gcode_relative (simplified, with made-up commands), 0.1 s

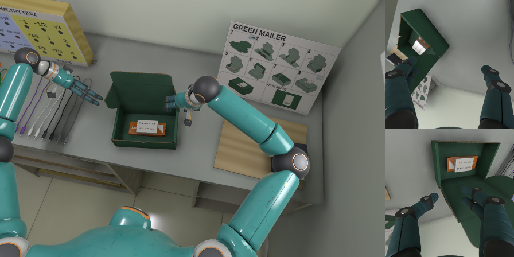R 535 -132 1046, 25 35 -90, -5 94 35, 43, tips 0 -31 146, 12 30 147, -12 30 147. L 627 207 982, 0 -58 -82, 68 60 -42, 125, tips 0 72 146, 12 -70 147, -12 -70 146. Base. Camera 84 -167 1855, 42 -2 -91, 1 -100 3

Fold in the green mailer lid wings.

T1 G91 G1 X10.2 Y2.3 Z-1.8 A0.0 B0.0 C0.0 S32.9
T1 M100 (index) 0.0 -0.9 0.0
T2 G91 G1 X1.0 Y-5.1 Z-0.2 A0.0 B0.0 C0.0 S125.5
